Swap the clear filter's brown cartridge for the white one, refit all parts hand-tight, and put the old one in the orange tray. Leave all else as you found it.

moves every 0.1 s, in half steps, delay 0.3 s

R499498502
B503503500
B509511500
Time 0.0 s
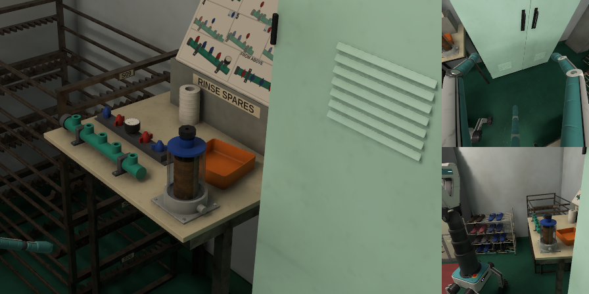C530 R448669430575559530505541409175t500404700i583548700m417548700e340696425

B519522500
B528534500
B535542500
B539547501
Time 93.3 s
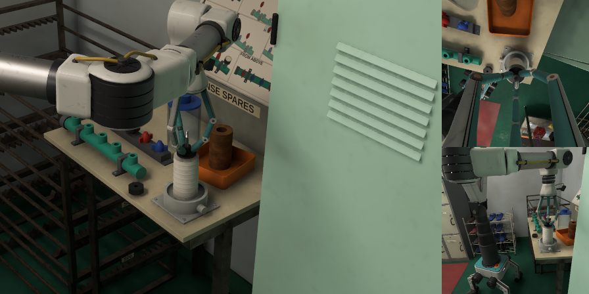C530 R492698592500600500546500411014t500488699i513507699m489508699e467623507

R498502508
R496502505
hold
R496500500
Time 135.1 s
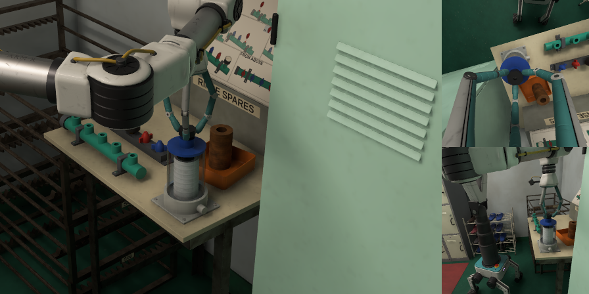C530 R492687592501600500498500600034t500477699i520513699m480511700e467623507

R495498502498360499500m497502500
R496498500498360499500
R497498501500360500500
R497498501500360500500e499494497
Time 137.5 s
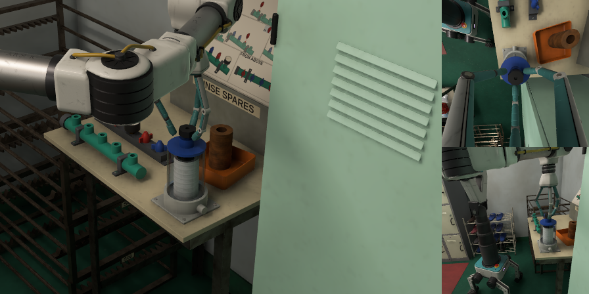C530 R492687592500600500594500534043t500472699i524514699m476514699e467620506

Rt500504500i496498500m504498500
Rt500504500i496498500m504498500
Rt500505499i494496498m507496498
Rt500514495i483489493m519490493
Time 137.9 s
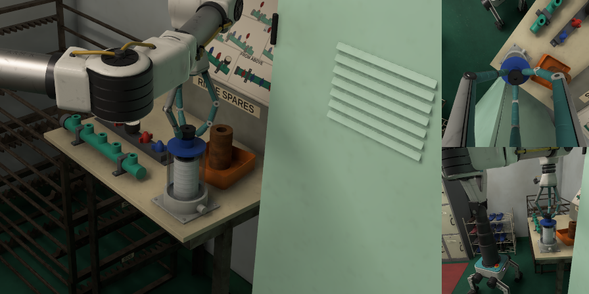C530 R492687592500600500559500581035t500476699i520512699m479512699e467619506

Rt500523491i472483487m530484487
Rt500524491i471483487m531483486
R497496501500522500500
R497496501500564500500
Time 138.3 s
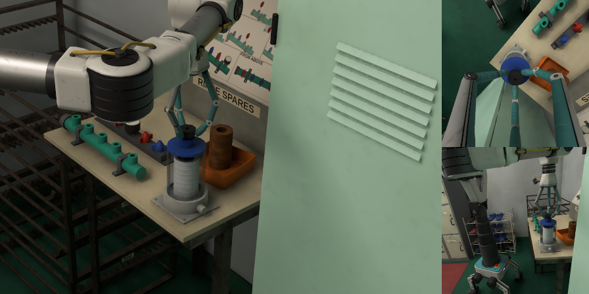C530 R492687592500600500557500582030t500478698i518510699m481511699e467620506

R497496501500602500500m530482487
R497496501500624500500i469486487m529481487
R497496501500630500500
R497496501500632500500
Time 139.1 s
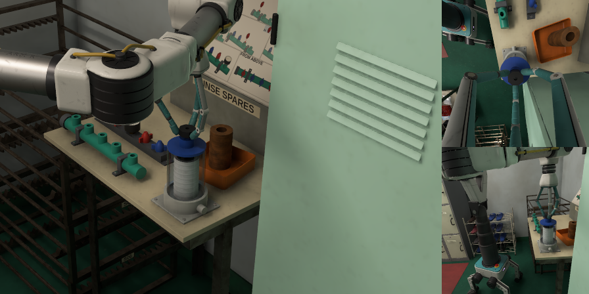C530 R492687592500600500600500500030t500479698i519510699m482511699e467620506

R497496501500632500500i469487488m528480487
R497496501500632500500
R496496500500632500500
R496496500500632500500
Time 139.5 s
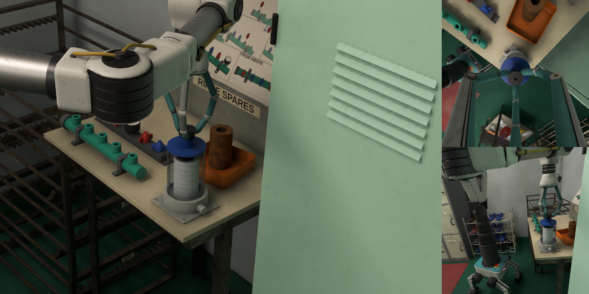C530 R492687592500600500572500430030t500479698i519510699m482511699e467620507

R496496500500630500500
R496496500500630500500e500498500
R496496500500630500500
R496496500500632500500
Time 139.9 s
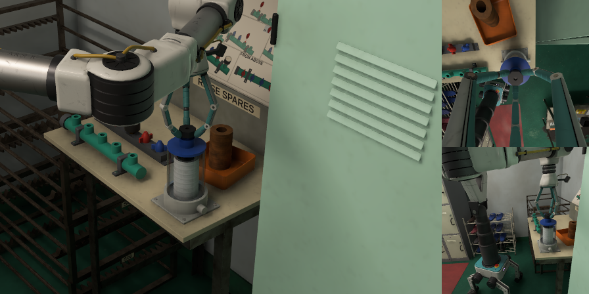C530 R492687592500600500502500400030t500479698i519510699m481511699e467621507

R496496500500632500500t500522493i469487488m529480487
R496496500500632500500
R495496502500630500500
R495496502500630500500
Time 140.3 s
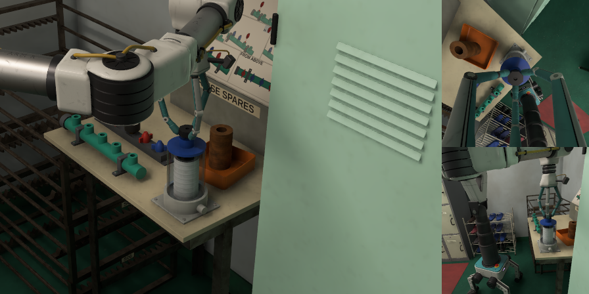C530 R492687592500600500432500427030t500479698i518510699m481511699e467621507

R495496502500632500500
R495496502500632500500e500498496
R495496502500632500500
R496496503500630500500i469488488
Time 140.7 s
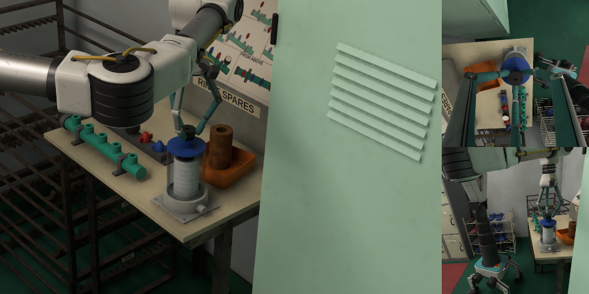C530 R492687591500600500400500506030t500479698i518510699m481511699e467622507

R496496503500630500500
R496496503500632500500
R496496503500632500500
R496496503500632500500
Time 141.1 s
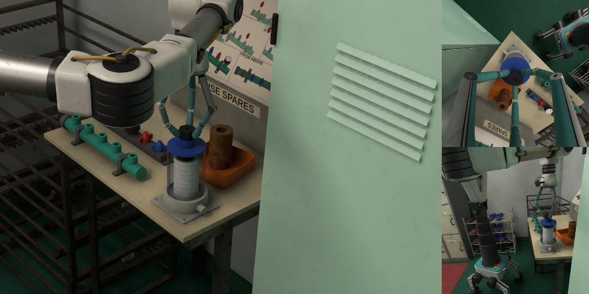C530 R492687591500600500433500574030t500479698i518510699m481510699e467622507

R496496503500608500500
R496496503500566500500
R499496502500528500500
hold
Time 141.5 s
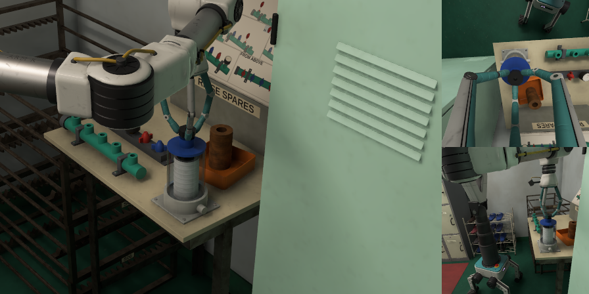C530 R492687591500600500494500600030t500479698i518511699m481510699e467622507

hold
hold
R499496502500498500500t500511497i484493495m516490495
R499496502500488500500t500501500i500500501m500500501
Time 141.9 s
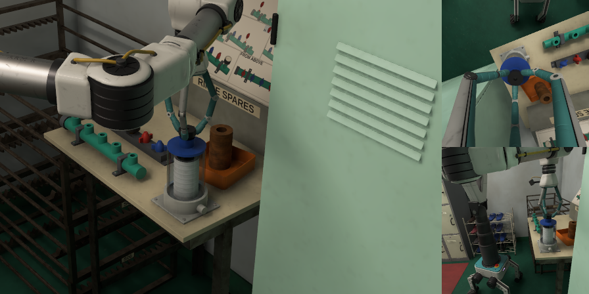C530 R492687592500600500514500599030t500479698i518511699m481510699e467623507

R499496502501452498500t500499500i501501500m499500500
R497498501499412497500t500499500i501501500m499501500
R497498501499382497500t500499499i501501499m499501499
R497498501498370499500t500499499i502501499m498502499e499494497
R497498501500368500500t500497500i503501500m498502500
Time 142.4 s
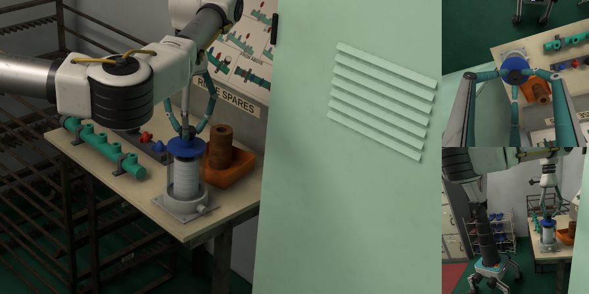C530 R492687592500600501500499600034t500476699i520512699m479510700e467623507

R497498501500366500500t500498500i502501500
R497498501500366500500m498501500
R497498501498366499500t500499500i502501500m499501500
R497498501498368499500t500498501m499501500
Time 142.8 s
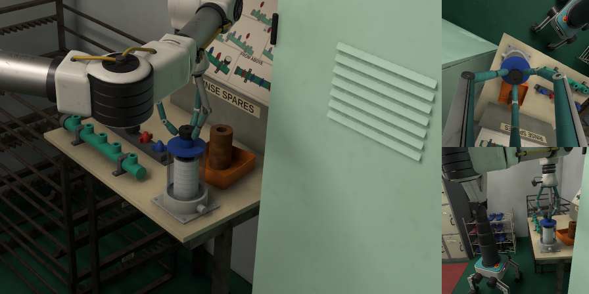C530 R492687592500600500431500572040t500474698i522513699m477513699e467622507

R496498500498368499500
R496498500500368500500i501500501
R497498501500366500500
R497498501500366500500m500501500e499494493
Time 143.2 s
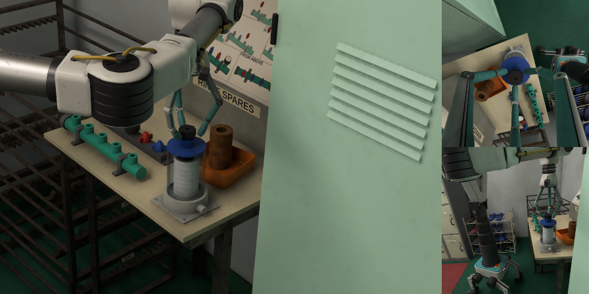C530 R492687592500600500400500502043t500472699i524514699m475514699e467622507

R497498501500368500500
R497498501500368500500
R497496501500368500500
R497496501500366500500
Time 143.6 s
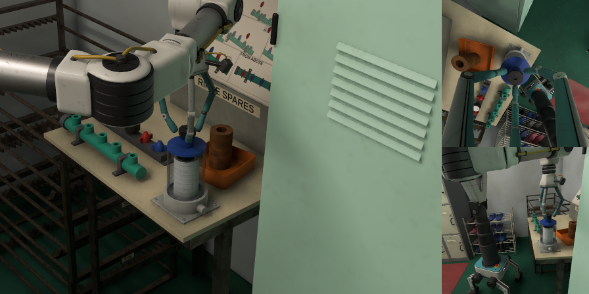C530 R492687592500600500428500430044t500472699i525514700m475514699e467621507

R497498501501366498500
R497498501500366500500
R497498501500368500500
R497496501500368500500
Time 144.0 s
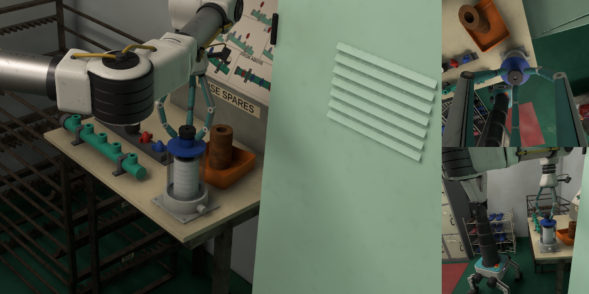C530 R492687592500600500499500400044t500472699i525514700m475514699e467621507

R496498503500368500500t500502500i497498499m502499500e499496497
R497498501500368500500t500504500i495497499m504498500
R497498501500374500500t500504500i495497500
R497498501500410500500t500504500m504498500
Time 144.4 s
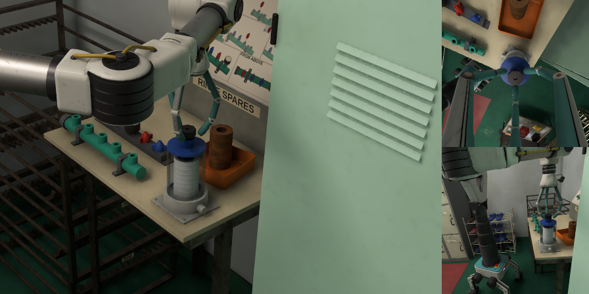C530 R492687592500600500576500436043t500472699i524514700m476514699e467621507

Rt500504500i501500500m504497500
Rt500499500
Rt500503499i494496498m505497498
Rt500513496i482490494m516491494
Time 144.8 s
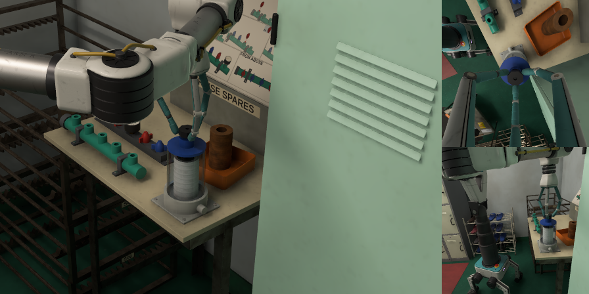C530 R492687592500600500599500488035t500477699i521512700m480512699e467620507

R496498503500500500500t500518494i477487492m521488492
hold
R497496501500524500500t500516495m521488492
R497496501500566500500
R497496501500606500500t500516495i477488492m522487491
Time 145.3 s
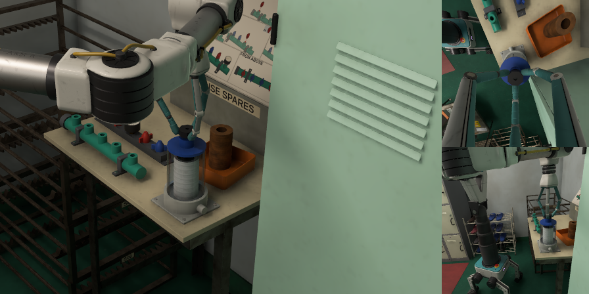C530 R492688592500600500599500489031t500478698i519511699m481511699e467620507

R497496501500626500500
R497496501500632500500
R497496501500634500500e500498500
R497496501500634500500t500517495i476488491m522485491
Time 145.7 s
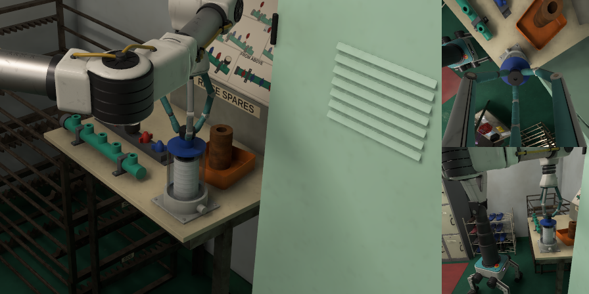C530 R492688592500600500587500451030t500479698i519510699m482511699e467621507

R497496501500636500500
R496496500500636500500
R496496500500636500500i475488491
R496496500500634500500t500518495m523485491
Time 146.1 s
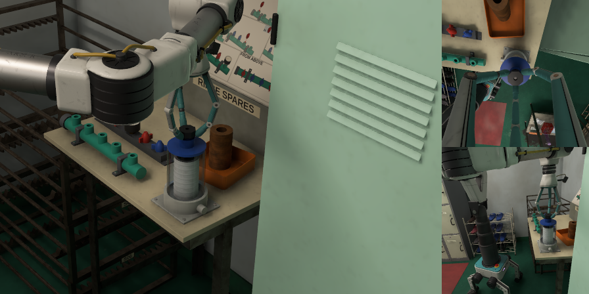C530 R492688592500600500527500404030t500479698i519510699m482511699e467621507

R496496500500634500500
R496496500500634500500
R497498501500634500500e501498503
R496496503500622500500
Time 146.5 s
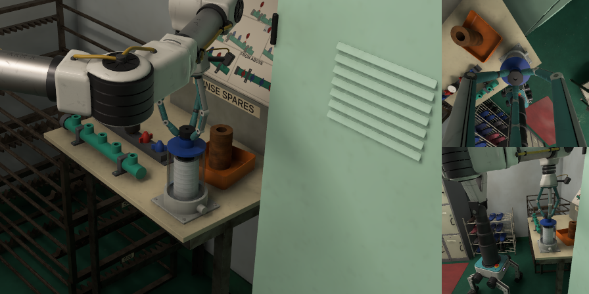C530 R492688592500600500450500414030t500478698i519510699m482511699e467621506

R497496501500602500500t500519494i472489490m523483490
R497496501500582500500t500521493i467490488m525479488
R497496501500572500500t500522492i464491487m524476487
R497496501500568500500i464493487m524475487
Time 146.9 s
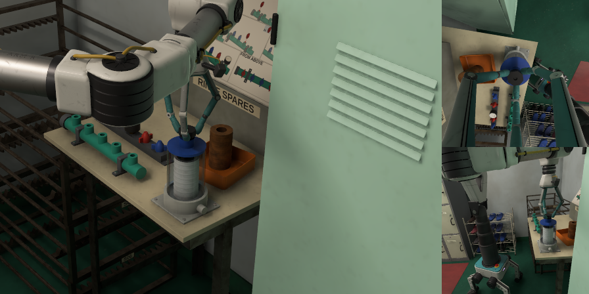C530 R492688592500600500402500478030t500479698i521507699m484514699e467621506

R496496500500566500500t500522493m523474487
R496496500500566500500i463494487m523473487
R495496502500566500500
R496496503500560500500i463495487m523472487
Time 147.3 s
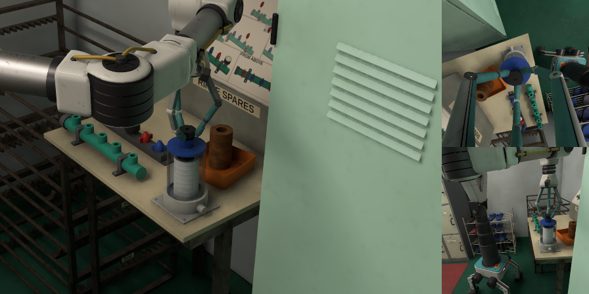C530 R492688592500600500401500514030t500480698i521506699m484514699e467621506

R496496503500546500500
R496496503500534500500i464496487
R496496503500526500500
R496496503500524500500i463497487m523471487
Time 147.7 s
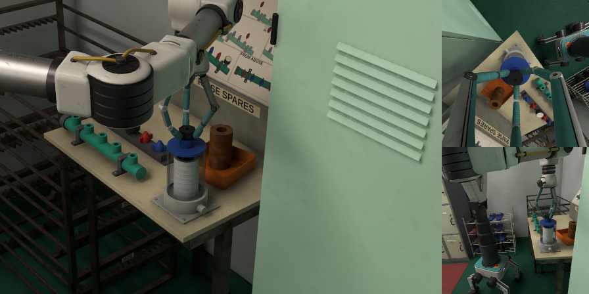C530 R492688591500600500413500549029t500479698i520507699m483513699e467622506

R496496503500522500500
R496496503500524500500
R496496503500524500500i463499487m522470486
R496496503500524500500
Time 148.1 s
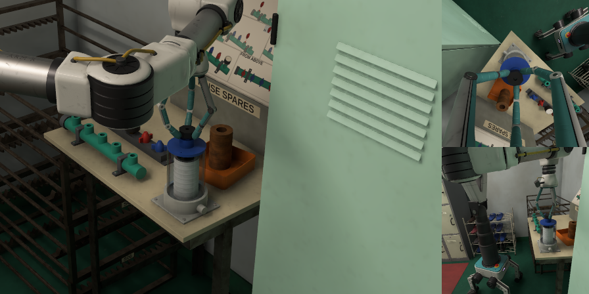C530 R492688591500600500421500562029t500479698i520507699m483513699e467622506

R496496503500524500500
R496496503500524500500t500521493i462500487m522469486
R496496503500524500500
R496496503500524500500i462502487m521467486
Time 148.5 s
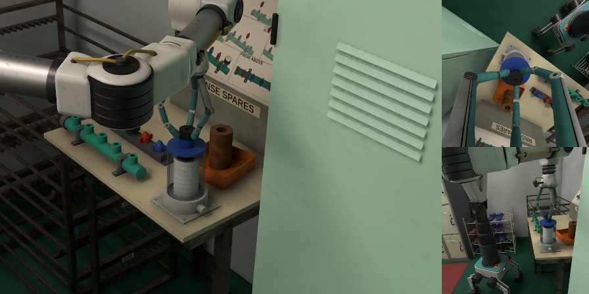C530 R492688591500600500431500572030t500479698i520507699m483513699e467622507

R498496504500526500500
R498496504498526499500
R497498501500494500500
Rt501521493m520465485
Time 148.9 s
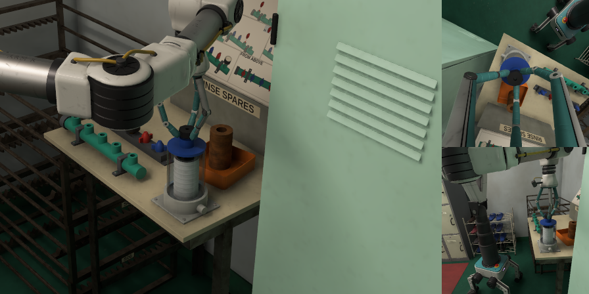C530 R492688591500600500439500579030t500479698i520507699m483513699e467622507

hold
hold
hold
R498496504t500512496i480499494m515484493
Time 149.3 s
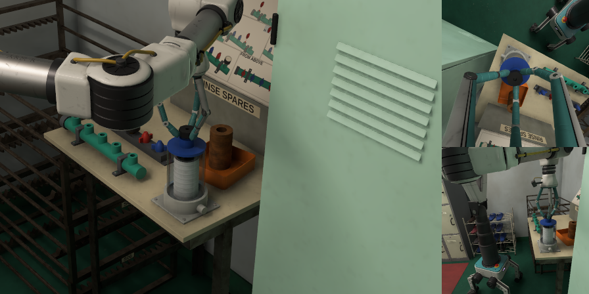C530 R492688591499600500438499578030t500479698i518508699m481512699e467623507

Rt500501500i498500500m501498500
R498494504t500499500i501501500m499500500
Rt500499500m498500500
R497494501t500499500i500502500m498500500
R497490501t500501500i498501500m499500500
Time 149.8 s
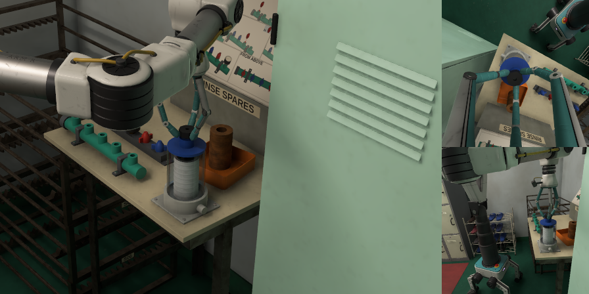C530 R492688591499600500437499578032t500478698i520507699m481513699e467623507

R496468500499498497500t500495500i504504500m495502500
R496444500501492494500t500487500i511509499m490505500
R491432500500478485500t500481500i516512499m486507500
R486432496499462473500t500482501i516511500m485508500
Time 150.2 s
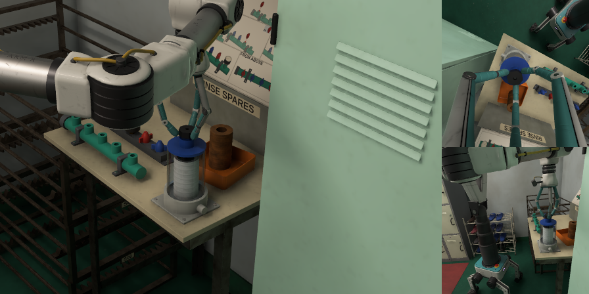C530 R492687592499600500438499578036t500476699i522510699m479513699e467622507

R482440496501450465500t500483501i514509501m485509500
R479444493500446462500t500484501i514508501m485509500
R476450491500444462500t500487500i512507500m487508500
R473452487500444462500
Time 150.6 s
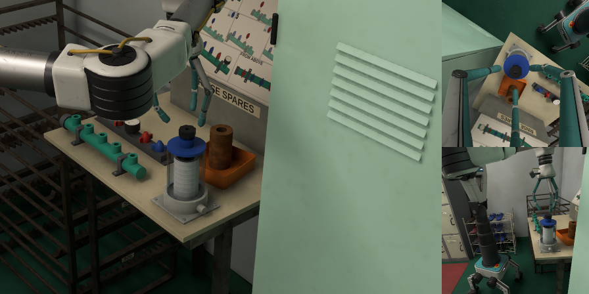C530 R491676591510600501428506569077t500454699i539522699m462522699e466618505

R467458485500444462500m496502500
R463460480500446462500
R457468478500446462500
R454472476502446463500
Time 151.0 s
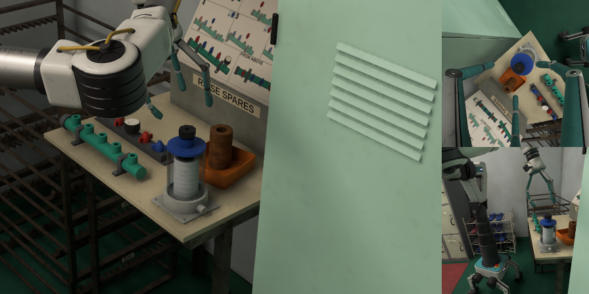C530 R489668590531595508413525542109t500439700i553530699m448531699e464613498

R452482475501454470500e461498418
R454488476500464476500
R467494485500480487500
hold
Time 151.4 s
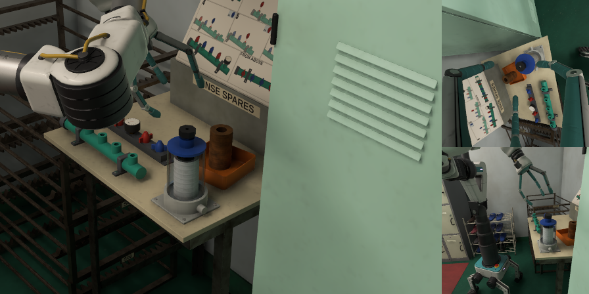C530 R484662587547586521412545513110t500439699i553530699m447531699e459611487

hold
hold
R497498501
hold
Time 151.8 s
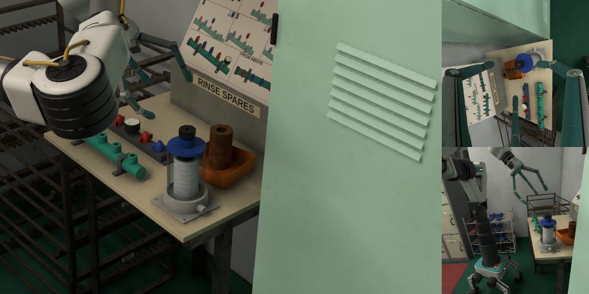C530 R479661585551582527415552502110t500439699i553531699m447531699e455611479

hold
hold
R497500501
hold
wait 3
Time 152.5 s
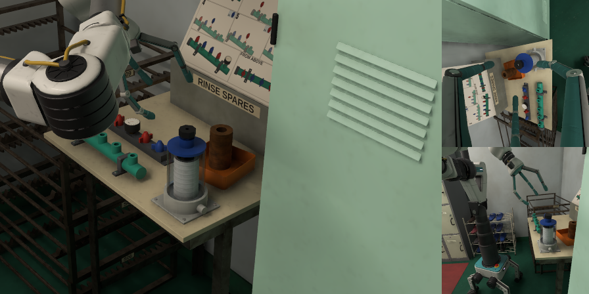C530 R479661585551582527415552502110t500439699i553531699m447531699e455611479

hold
hold
hold
hold
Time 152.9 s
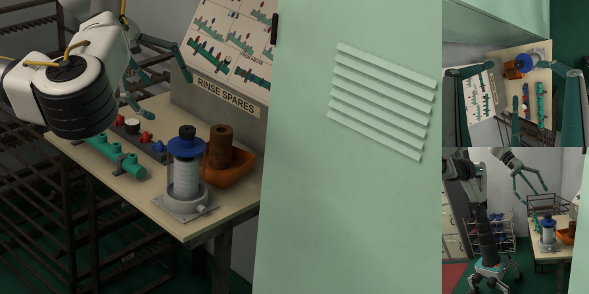C530 R479661585551582527415552502110t500439699i553531699m447531699e455611479

hold
hold
hold
hold
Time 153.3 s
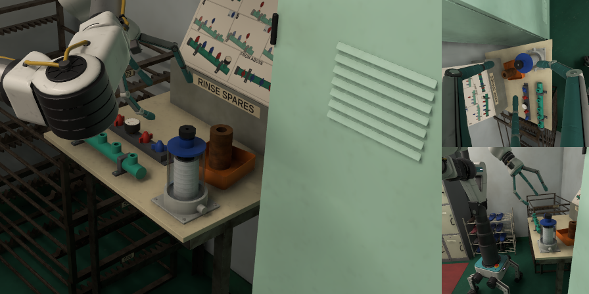C530 R479661585551582527415552502110t500439699i553531699m447531699e455611479

done
